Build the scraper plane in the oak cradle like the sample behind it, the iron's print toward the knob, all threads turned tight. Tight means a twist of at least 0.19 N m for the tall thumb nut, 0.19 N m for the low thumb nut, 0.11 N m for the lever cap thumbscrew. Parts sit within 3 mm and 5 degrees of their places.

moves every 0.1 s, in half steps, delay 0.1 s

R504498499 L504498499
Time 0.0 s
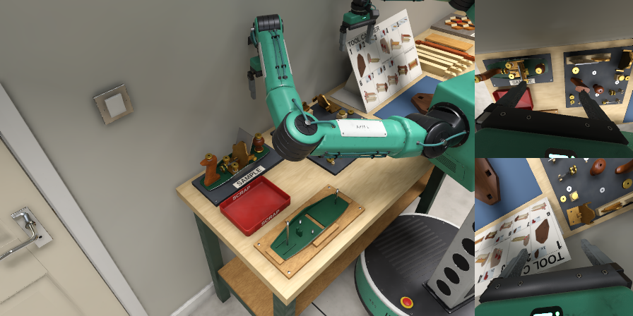C544 R598660564500600500409500458110e691618567 L512661495501600499591500541110e524635408

B499502501
B496508504
R501498496 B491515507
B487523511
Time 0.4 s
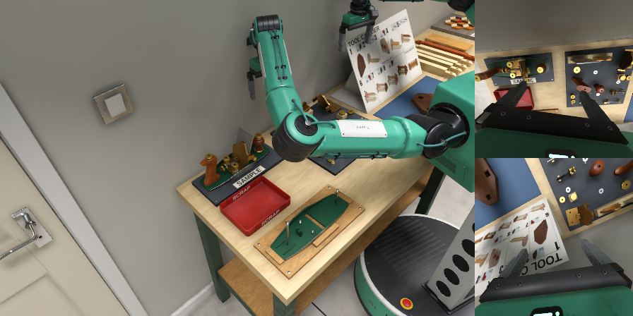C544 R596660563500600500410500457110e689618566 L511661493501600499591500542110e524635407

L499498492 B483531514
B479538517
B475543520
B472547523
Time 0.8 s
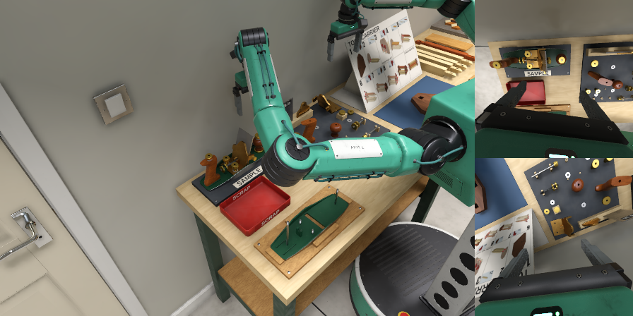C544 R580660544500600500412500453110e676618554 L499661471501600499589500546110e517636388

B470552526
B468556527
B466558528
B465559529
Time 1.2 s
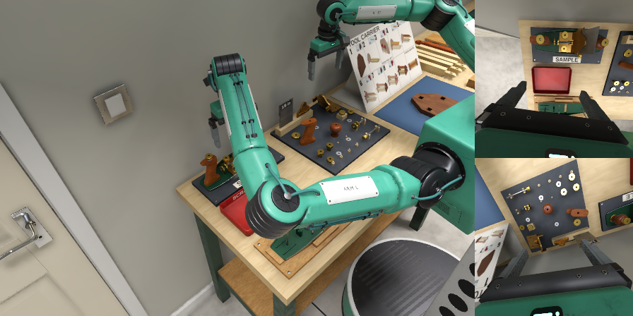C544 R558660514500600500416500446110e653618532 L482661434501600499585500553110e507635354

B465560529
B465560529
B466558528
B468556527
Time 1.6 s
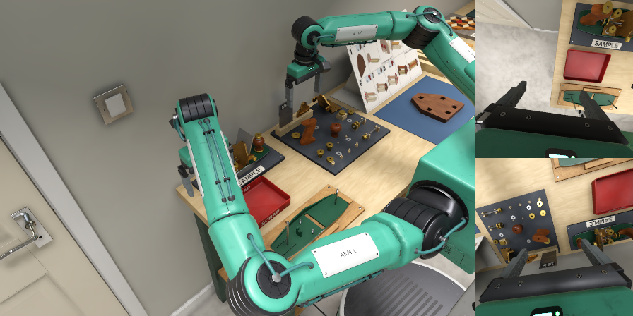C544 R533660473500600500421500438110e623618497 L466661386501600499579499561110e497635305

B470553525
B472548523
B475543521
B479537519
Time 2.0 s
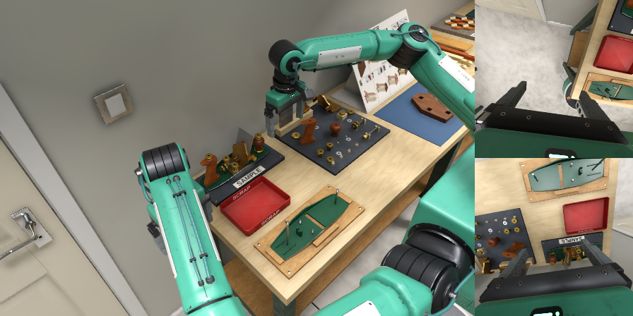C544 R517660442500600501426501433110e606618473 L456661350501600500574499567110e494635272

B483531515
B487524511
B491516508
B495508504
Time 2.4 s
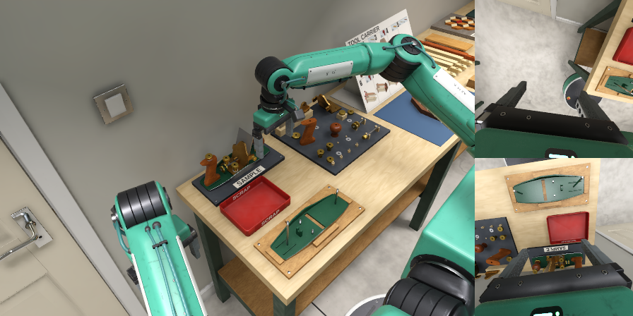C544 R510660427500600501428501430110e598618462 L453661333501600500572499569110e493635257

hold
hold
hold
hold
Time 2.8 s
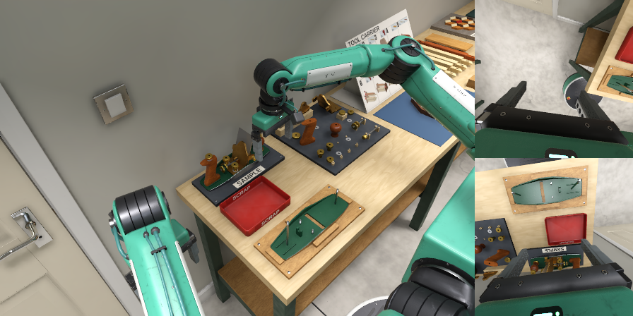C544 R510660426500600500429500430110e597618459 L453661332501600499572500570110e493635254

hold
hold
hold
hold
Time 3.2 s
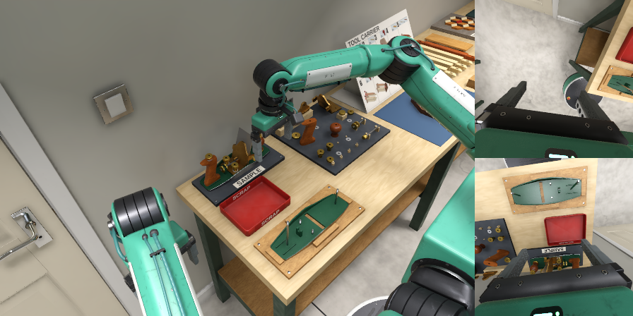C544 R510660425500600500429500430110e597618459 L452661331501600499572500570110e493635254

R510492512
R517486529
R528490556502502500500
R538500576502502498460
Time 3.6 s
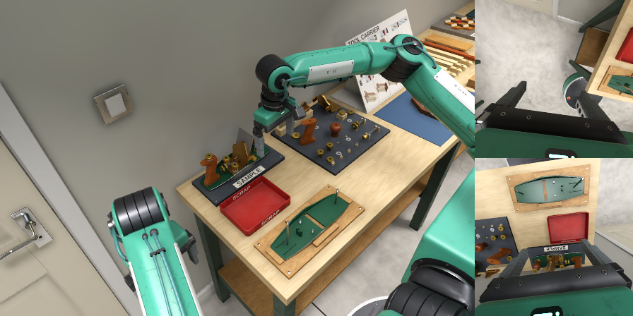C544 R512659430500600501429501430110e599618461 L452661331501600500572500570110e493635254

R547510591501504496460
R550516597503506493460
R550518597504506491460e541508533
R550520595506506491470
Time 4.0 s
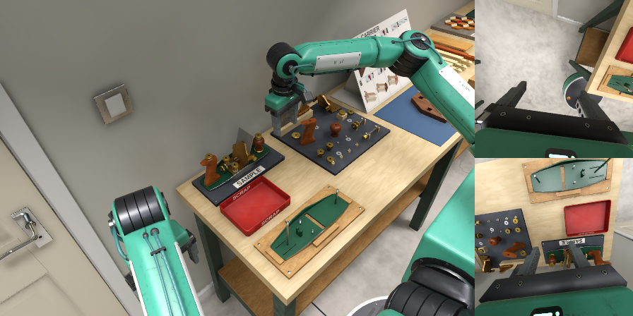C544 R521662450504600502426504433050e608620470 L453661332501600499572500570110e493635254

R550518595507506493500
R548522597507506493500
R548522597507506493500
R550520597506506491500
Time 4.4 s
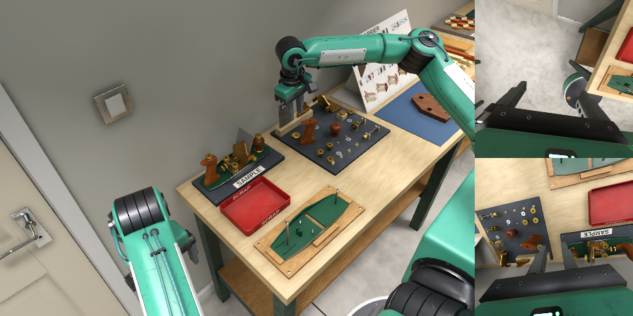C544 R532667474511599507424513437030e620624479 L452661332501600499572500570110e493635254

R550520597504506491500e530512519
R550522595505506493500
R550522595507506493500
R548522595507506493500
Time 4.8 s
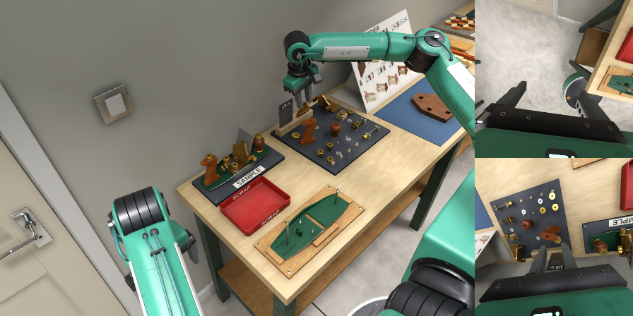C544 R541671492517598510422519441030e625626482 L452661331501600499572500570110e493635254

R548522597507506493500
R548520597507506493500
R550524595507504493500
R550526595507504495500e510512508
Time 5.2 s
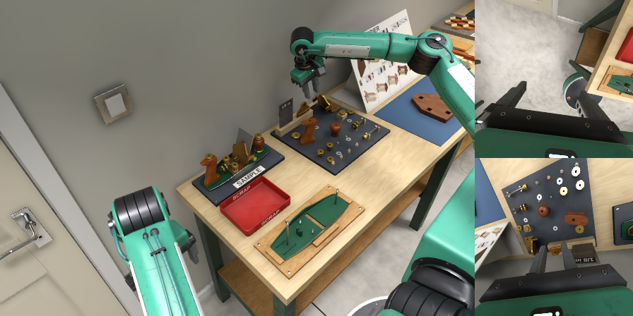C544 R552677516524596514421527445030e631631487 L452661331501600499572500570110e493635254

R547530593507506495500e503516508
R545534590507506495500
R540542578505504495500
R534546565504502497500
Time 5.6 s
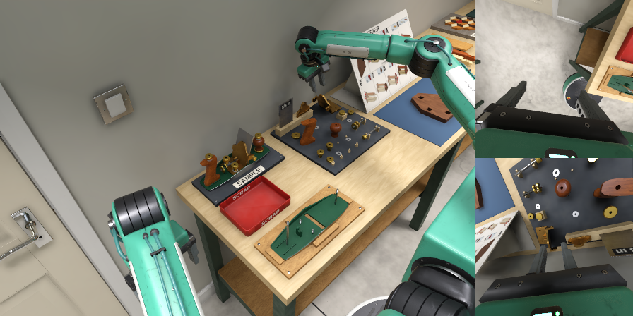C544 R562685536528594517420533450030e632635489 L452661332501600499572500570110e493635254

R522546543
R512544522502500500500
R505530507
R502518500
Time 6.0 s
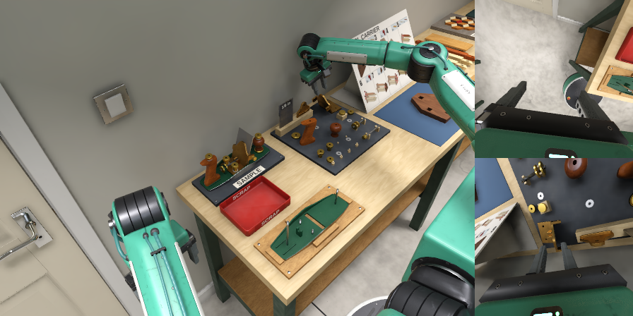C544 R564694542529594518420534450030e633640490 L453661332501600499572500570110e493636254

R502506498
R504500499
hold
hold
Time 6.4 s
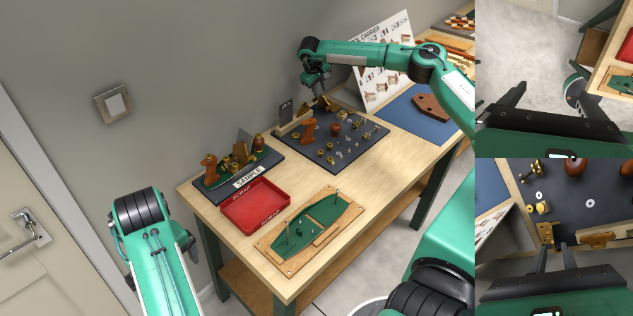C544 R564695542529594518420534450030e633640490 L452661332501600499572500570110e493636254

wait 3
R504498497
hold
R504498499
hold
hold
R509512503
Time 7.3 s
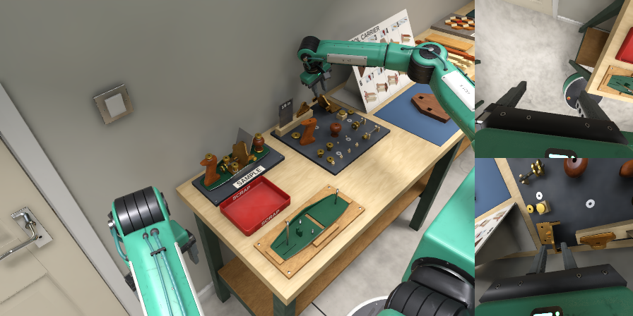C544 R564695542529594518420534450030e633640490 L452661332501600499572500570110e493636254

R513524506502500500500
R516534507
R513536506
R511530504
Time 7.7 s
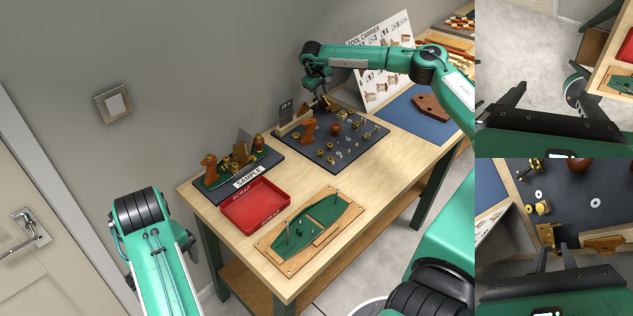C544 R567702543529594519420535451030e635643492 L453661332501600499572500570110e493636254

R509518504
R507508503
hold
hold
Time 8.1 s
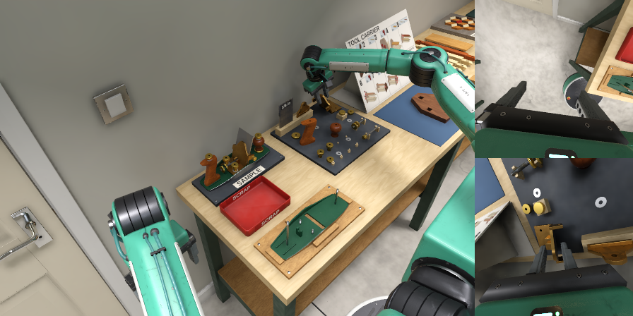C544 R568705544529594519420535451030e636645492 L453661332501600499572500570110e493635254

R504498497500500500470
hold
R502498500
hold
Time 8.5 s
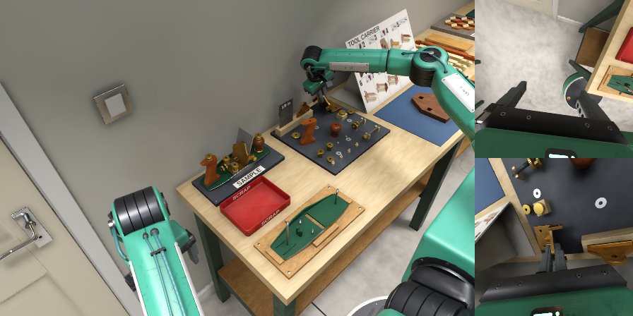C544 R568705544529594519420535451006e636645492 L452661332501600499572500570110e493636254

hold
hold
R502484500
R504466497
R502438489500506502500
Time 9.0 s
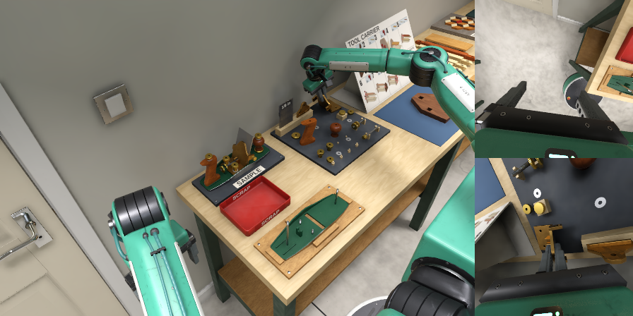C544 R568703544529594518420535451006e636644492 L452661332501600499572500570110e493636254

R500416478503514506500
R493412452506528509500
R489422427507542515500e517458491
R483444407507556519500e521462492
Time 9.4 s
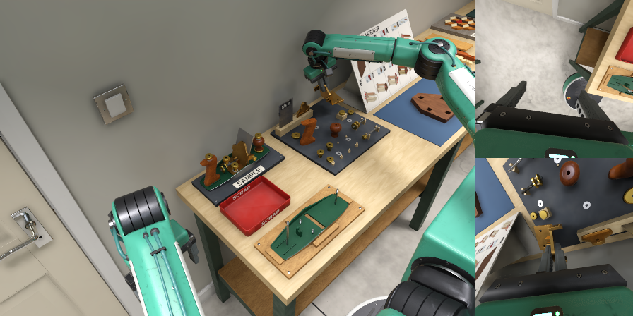C544 R567687537526595516412531465006e638637491 L453661332501600499572500570110e493636254

R482464398506568521500
R481480392504572522500
R482492389502574520500
R482498389501574518500
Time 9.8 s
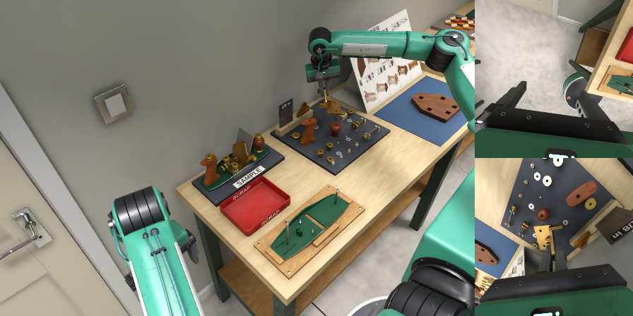C544 R562681514516598509402515514006e645631490 L453661332501600499572500570110e493636254

R480504390499576516500
R480506388497576517500e506490497
R480506390495576515500e503486495
R482504389492576514500e499486494
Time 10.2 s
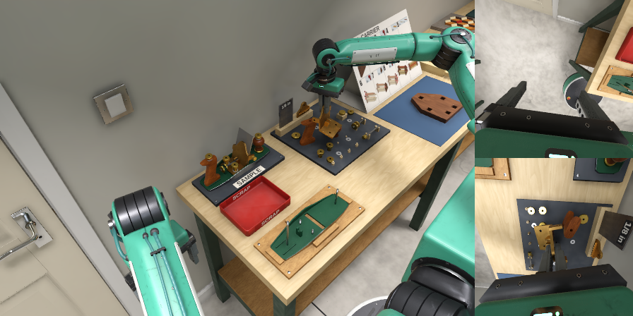C544 R558682490506600502424504564006e648630490 L452661332501600499572500570110e493636254

R482504389490576512500e495484493
R480506390488576510500
R480506390487576508500
R480506388485576507500
